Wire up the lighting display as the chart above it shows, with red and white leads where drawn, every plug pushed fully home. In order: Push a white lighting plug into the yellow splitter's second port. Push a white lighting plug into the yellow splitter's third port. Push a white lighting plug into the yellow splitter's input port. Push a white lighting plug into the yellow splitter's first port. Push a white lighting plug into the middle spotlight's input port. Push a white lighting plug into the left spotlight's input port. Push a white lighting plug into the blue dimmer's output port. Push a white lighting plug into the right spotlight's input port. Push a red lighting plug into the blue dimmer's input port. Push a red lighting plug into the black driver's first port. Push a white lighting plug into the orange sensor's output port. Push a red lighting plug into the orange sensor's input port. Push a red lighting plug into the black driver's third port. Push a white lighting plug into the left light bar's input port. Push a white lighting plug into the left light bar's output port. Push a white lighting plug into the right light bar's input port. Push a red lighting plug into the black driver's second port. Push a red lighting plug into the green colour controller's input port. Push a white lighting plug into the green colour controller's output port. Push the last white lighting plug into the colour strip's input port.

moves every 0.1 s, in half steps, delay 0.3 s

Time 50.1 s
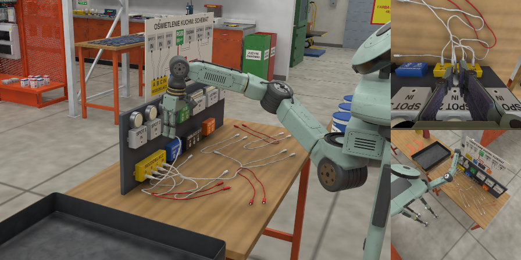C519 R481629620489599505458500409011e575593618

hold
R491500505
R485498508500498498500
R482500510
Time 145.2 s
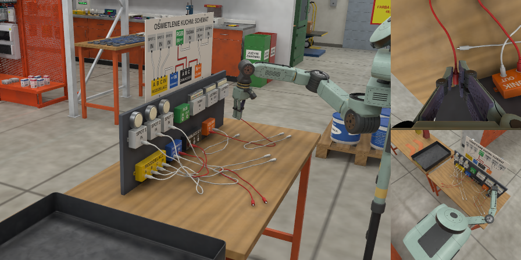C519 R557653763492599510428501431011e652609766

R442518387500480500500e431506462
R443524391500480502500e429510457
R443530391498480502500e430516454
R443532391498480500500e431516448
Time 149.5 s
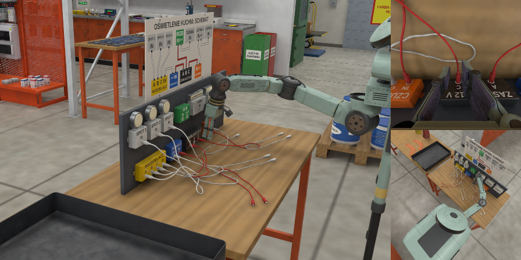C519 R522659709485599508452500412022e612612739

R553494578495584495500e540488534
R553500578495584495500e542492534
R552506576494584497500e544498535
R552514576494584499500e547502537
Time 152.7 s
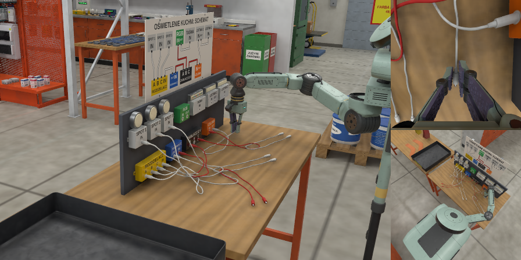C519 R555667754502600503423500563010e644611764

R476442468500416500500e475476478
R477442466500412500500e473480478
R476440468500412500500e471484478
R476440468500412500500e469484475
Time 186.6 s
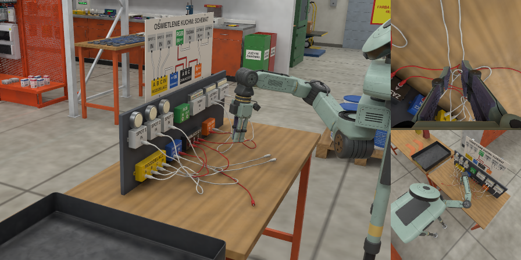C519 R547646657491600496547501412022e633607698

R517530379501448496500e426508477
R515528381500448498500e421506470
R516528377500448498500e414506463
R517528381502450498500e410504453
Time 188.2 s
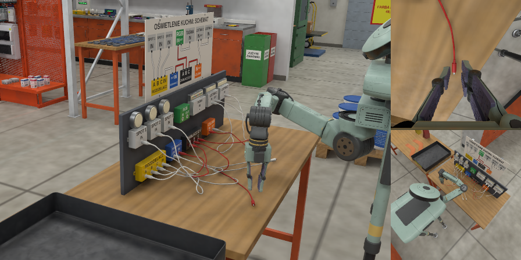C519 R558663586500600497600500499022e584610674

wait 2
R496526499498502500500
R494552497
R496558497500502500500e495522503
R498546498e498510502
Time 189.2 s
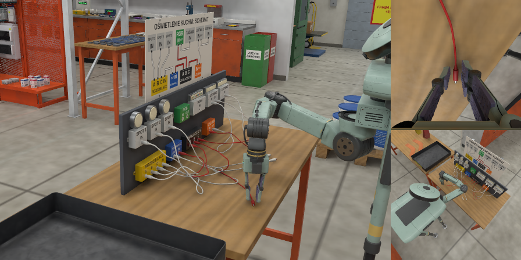C519 R557674586500600496600500498022e584615674

hold
hold
hold
R500496502
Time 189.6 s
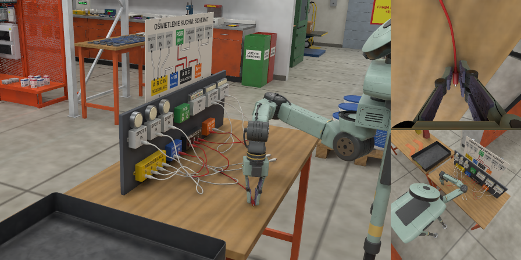C519 R557676586500600497600500498012e583616674

R500470502
R497442504500504500500
R487426522500518500500
R473418545500534500500e534460519
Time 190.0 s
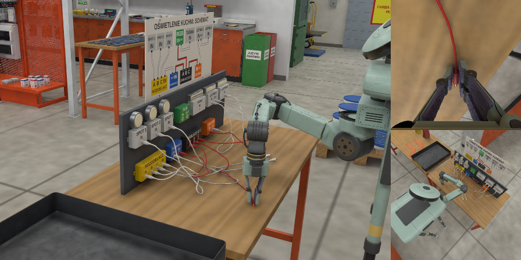C519 R557676586500600496600500498010e583616674

R457422571500552500500e549454527
R449430588500564500500e554458530
R446436595500570500500e553462526
R444436597502572500500e546462517
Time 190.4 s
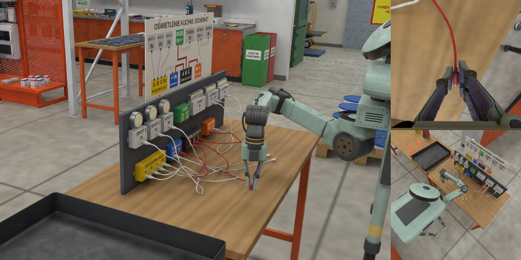C519 R554661591499600496599500484010e588609676

R443438599502572498500e539462510
R441440601502572500500e532462503
R440448605502574500500e526466500
R441458603502572500500e515472494
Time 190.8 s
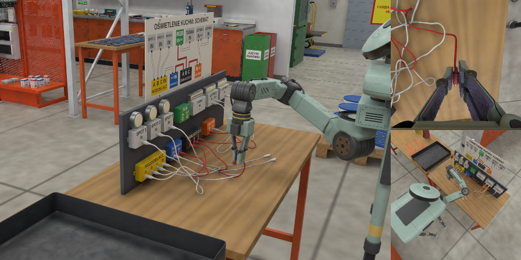C519 R542646611498600496578499438010e599601682

R438468606502572500500e507476491
R436474610502572500500e498482488
R433478612504572503500e486486484
R436482606504568503500e475492480
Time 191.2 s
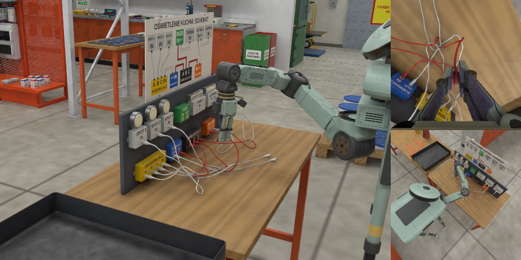C519 R529634633498600498534499406010e604594682

R436488596502560500500e464498473
R437498586502552500500
R446512555504528501500
R457520530504510503500
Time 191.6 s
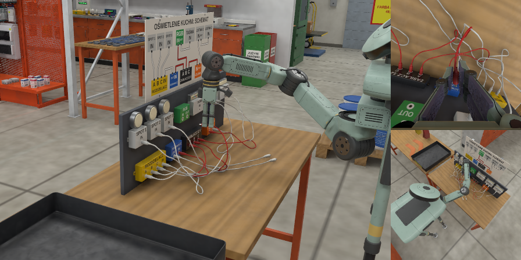C519 R515629657497600500481499402010e601591679

R476516511
hold
hold
hold
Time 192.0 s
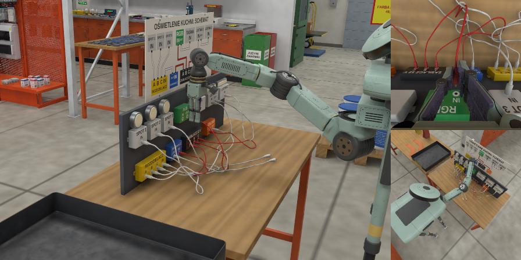C519 R504630670498600501457499410010e592594673

R498500500
R492500501
R483498506500498498500
R478498509
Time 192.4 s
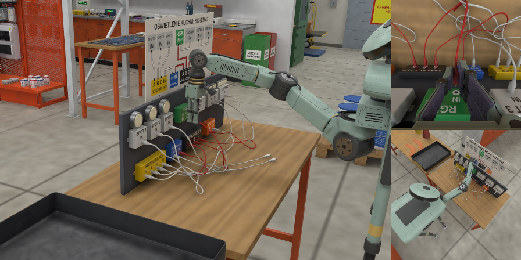C519 R503631670497600501458500409010e592594673

R481500507500498500500
R485500506
R485500506
R483500508
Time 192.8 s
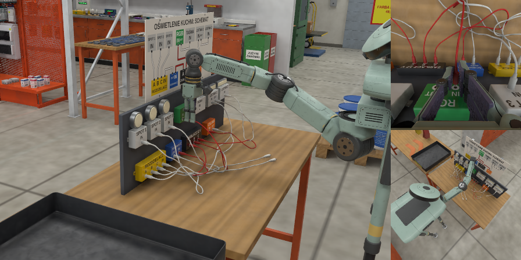C519 R499630672498600501458500409010e588595669

R481500507
R483500508
R487500504
R492500503
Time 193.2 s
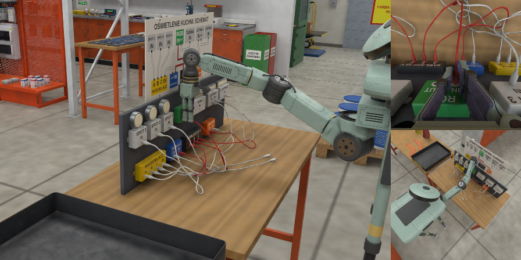C519 R497630673499600500459500409010e584596666

R496500499
R500500498
hold
hold
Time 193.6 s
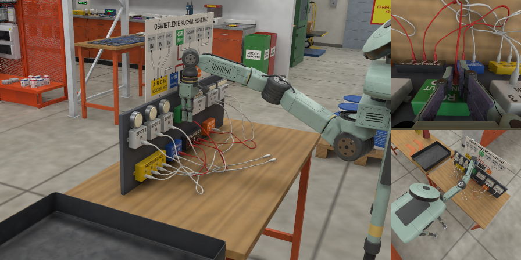C519 R497630673499600501459500409010e583597665

R498500500500500500511
hold
hold
R502500500
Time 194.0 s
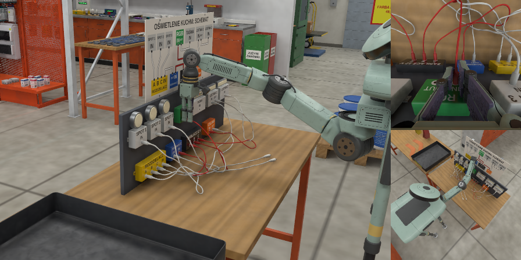C519 R497630673498600501459500409011e584596667

R504496499
R515480492e519480507
R534464487500504500500
R564468491500522500500
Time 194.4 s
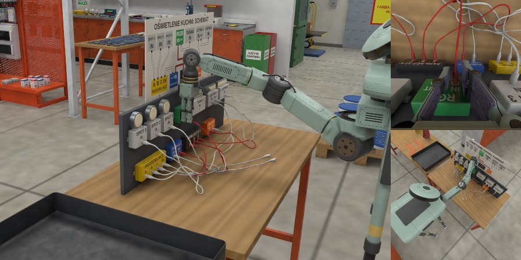C519 R497630673498600501459500409022e584596666

R587486496500542500500
R608508506500562500500
R620524511498576500500e615496569
R625532514498584500500e616516567
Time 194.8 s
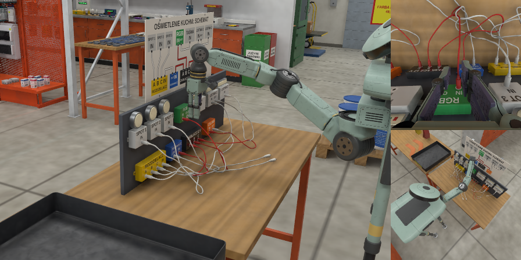C519 R507625671497600502449500414022e592591671

R625534514498584498500e611518554
R623544514498584498500e611520544
R615552513498584498500e606530537
R611560512498584498500
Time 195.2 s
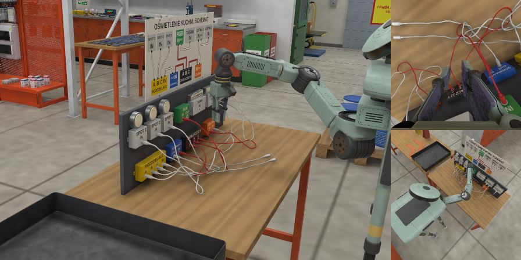C519 R533630673498600504411500455022e617590686

R607566511498582498500
R605572511498582498500
R601574513498582500500e602534507
R595568512498576500500e594540504
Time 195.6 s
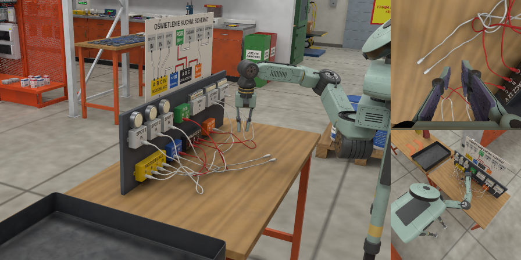C519 R558642676500600504401499515022e641595695

R588562509498568498500
R566546505500552498500
R542530504500534500500
R520514503498516500500
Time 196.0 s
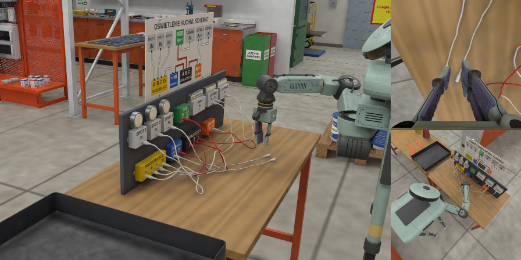C519 R579657678502600503426500568022e664601696

hold
R500500500500500498500
hold
hold
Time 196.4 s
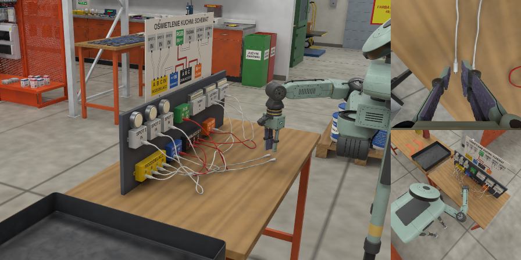C519 R587663679502600502443500582022e674603694

R500526500500502500500
R498554500
R498558498
R500548498e499518506
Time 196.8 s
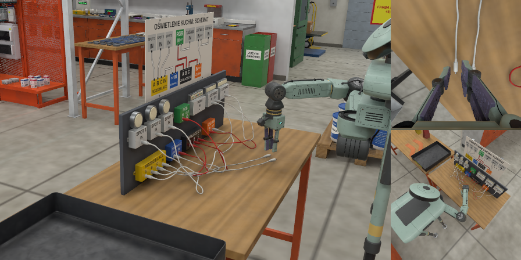C519 R587663679503600502443500582022e674602694

R500530500e502508502
R500514500502502502478
R500504500
R500502500500500500500
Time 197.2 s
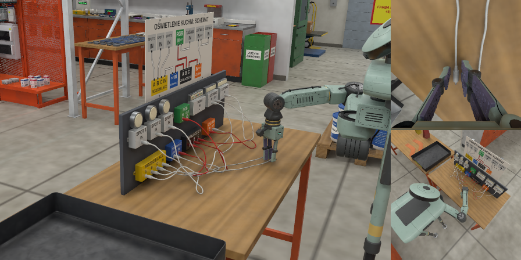C519 R587675679503600502444501583022e673607696

hold
R500500500
hold
R500496500
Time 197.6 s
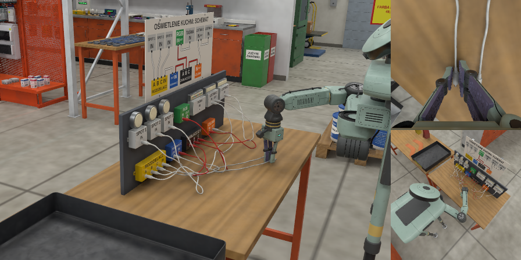C519 R587676679503600502444500583011e674608696

R500472500
R496444499500496500500
R480426499500480500500
R458418496500462500500
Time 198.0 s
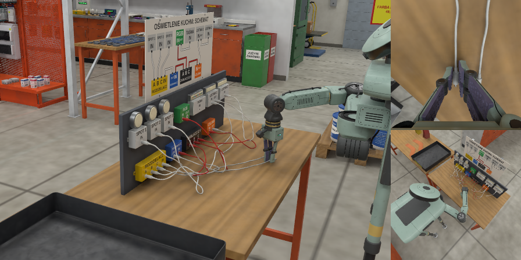C519 R587676679503600502444500583011e673608696

R434424493500440498500e430478510
R416430492500422498500e409484513
R408434491500414500500e401492512
R406434491500412500500e400498508
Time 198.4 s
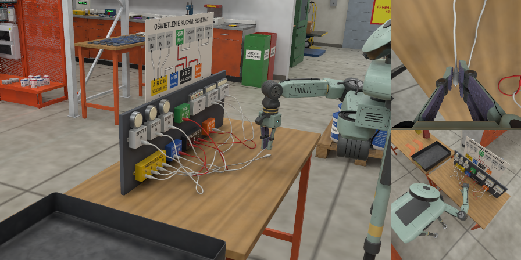C519 R581659678502600503429499570011e670603695

R408434491502414500500e399496500
R406434491502412500500e400492492
R408436491500416502500e403492486
R406434491500414502500e402490478
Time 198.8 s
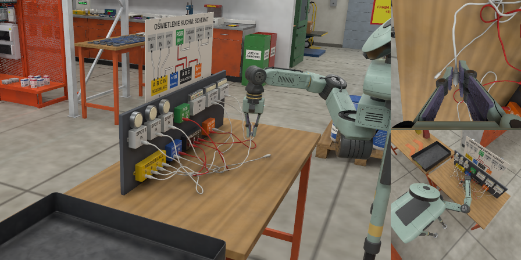C519 R561644676501600503401500513011e649601697

R408436493502414502500e403486470
R404438492502412502500e400486461
R397454497502416500500e398488453
R394476507502426500500
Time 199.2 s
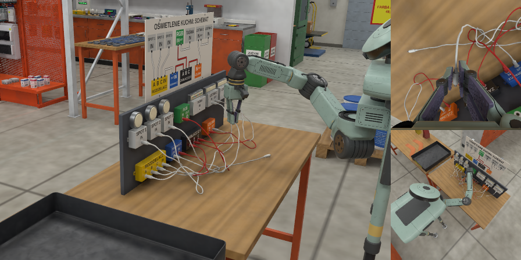C519 R541630674499600502413500451011e627599694

R404514519502454502500
R419548529503480505500
R441550530
R458534524
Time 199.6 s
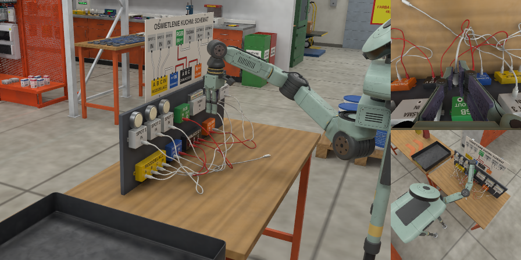C519 R519621674498600500454499411011e605597684

R478516513
hold
hold
hold
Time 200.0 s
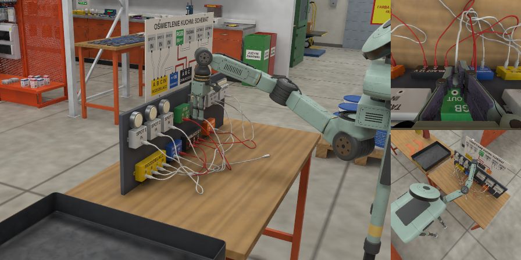C519 R507630679497600501458500409011e594602679

R489502508498498498500
R480502515499496496500
R480502511
R483500508
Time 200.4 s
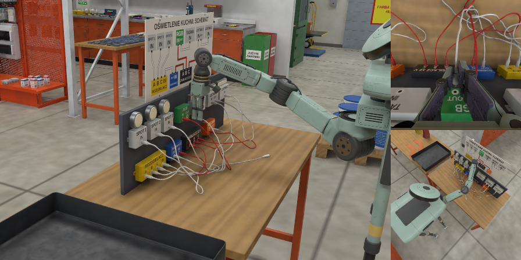C519 R507630680496600502458500409011e594602679

R485500508
R484502510
R482502510
R482502510
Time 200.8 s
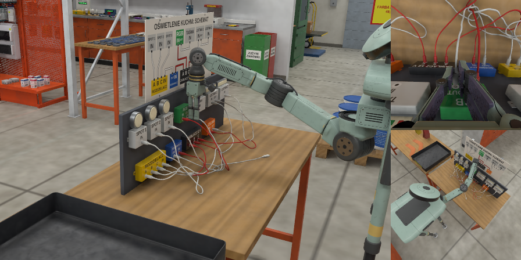C519 R503630682499600501460500408011e588602674

R487502508
hold
R495502505501500504500
R502502502
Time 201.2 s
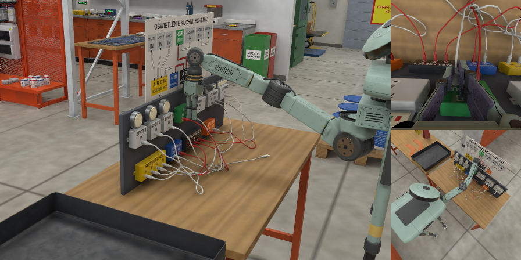C519 R502630682500600500460500408011e585602671

R502502500e514494512
hold
hold
hold
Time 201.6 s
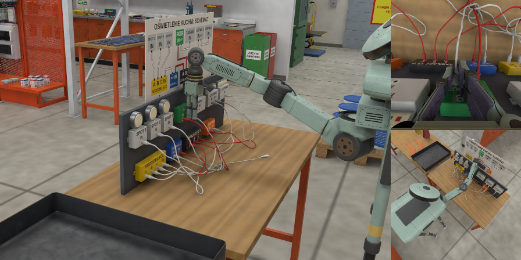C519 R502630683498600501460500408011e586602672

R502500502500500500511
hold
hold
hold
hold
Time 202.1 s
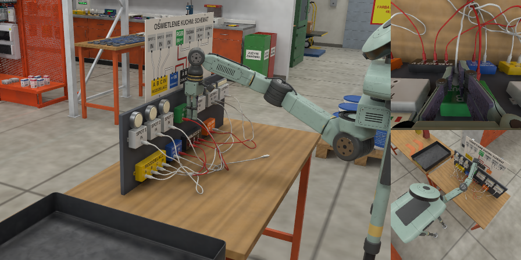C519 R502630683497600501460500408011e587601672

hold
R509488495
R524468487
R550458477500514500500
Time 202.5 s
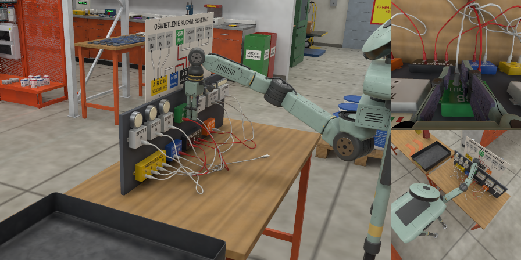C519 R502630683498600501460500408022e587601673

R576466462500536500500
R600480454500558500500e590486560
R613492448498574500500e599482555
R621500447498584498500e603482545
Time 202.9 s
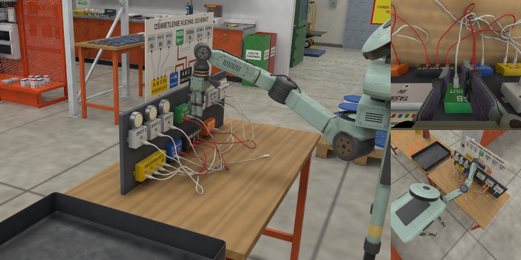C519 R510624679497600502453500412022e592599676

R622508453498588498500e602484537
R617524470496590497500e605490531
R612544496496592497500e609496528
R598566524496590497500e606506523
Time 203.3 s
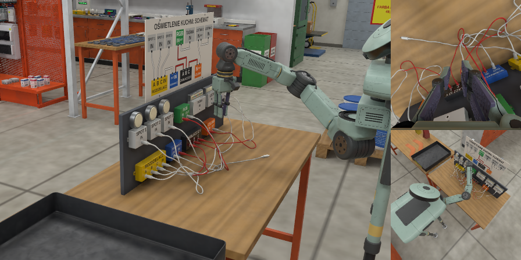C519 R534623668498600504414500450022e613596688

R584582546496588497500e604516519
R580590560498588498500
R577592566498586498500
R574588563498582500500
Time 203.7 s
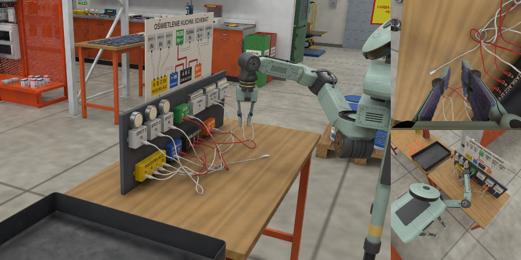C519 R557634669500600504401500515022e637594694

R570584561500576500500e583522498
R558568549500562498500e566512493
R540546532500544498500
R523528520502526500500
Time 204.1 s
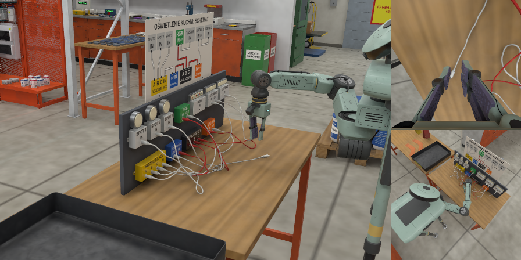C519 R573654683502600502429501570022e658600696

R509512509502510500500
hold
hold
R498526498500502500500
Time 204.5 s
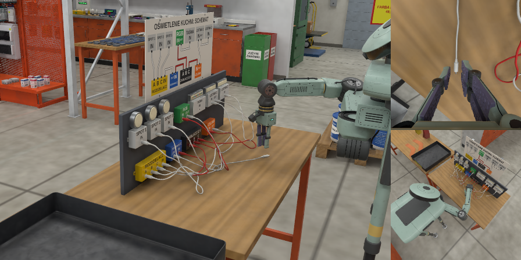C519 R581663690503600501452500588022e669603695

R498552498
R498558498
R498546500
R500530500
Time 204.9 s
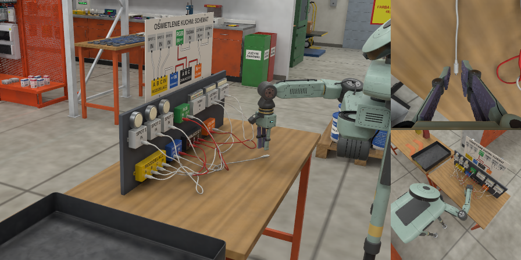C519 R580667689504600501453500588022e668604696

R500516500502500502478e500502500
Re502496498
R500500500500500500500
R500500500
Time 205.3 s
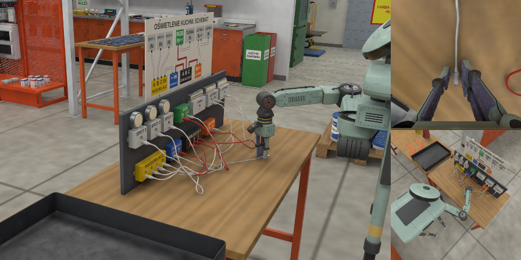C519 R580676689503600501453500588022e668609697

hold
hold
R500496500
R500470500
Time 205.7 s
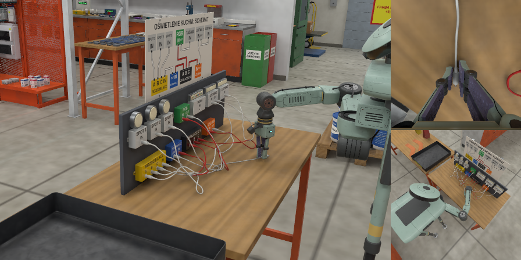C519 R580676689503600502453500588011e668608697

R498440502500496500500
R483420506500476500500
R464414511500452500500e464472499
R445418514500430498500e445480504
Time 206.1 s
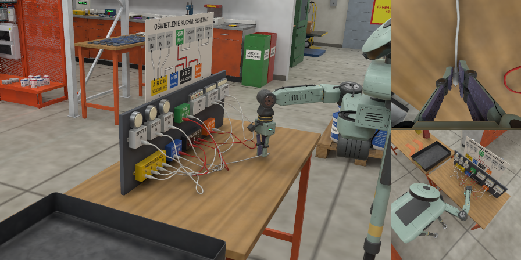C519 R580671689503600502453500588011e668607697

R437424517500416498500e432492508
R435432519500410500500e430498508
R433434519500410500500e429496504
R428436520500408500500e425494499
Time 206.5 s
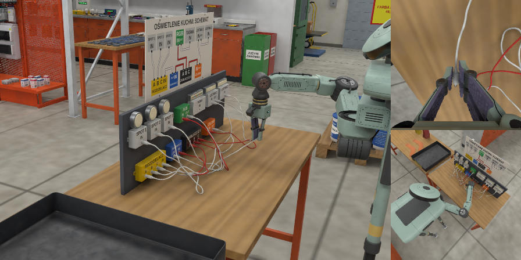C519 R571653692502600503422500562011e662602697

R428442522502410500500
R424452523502410500500
R420460523502410500500e417500488
R416466524502410502500e414496482
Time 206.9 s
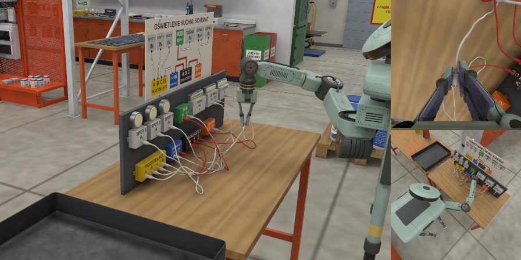C519 R556639696500600503400500498011e646601697

R411470526502410502500e409496475
R411480528502416502500e403498470
R415490530502428500500e406498462
R432506526504456501500e426502467
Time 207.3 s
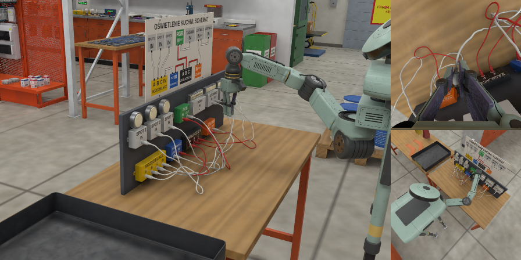C519 R539630701498600502423500436011e627601695

R450518521504484503500e453506477
R474514514
hold
hold
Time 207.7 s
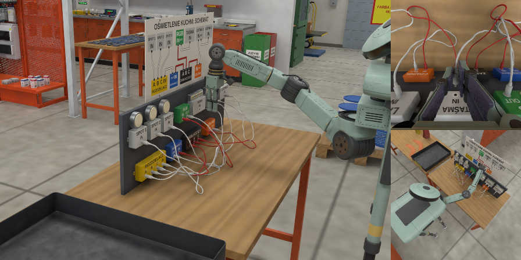C519 R523629706498600501457500410011e607601687

hold
R489502506500498500500
R480502511500496498500
R478502509500496498500
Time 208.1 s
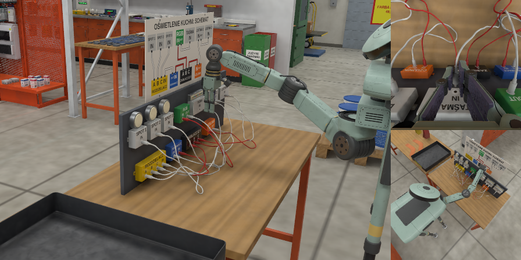C519 R521630708497600502458500409011e604602686

R483500508
R487500508
R485500508
R483500508
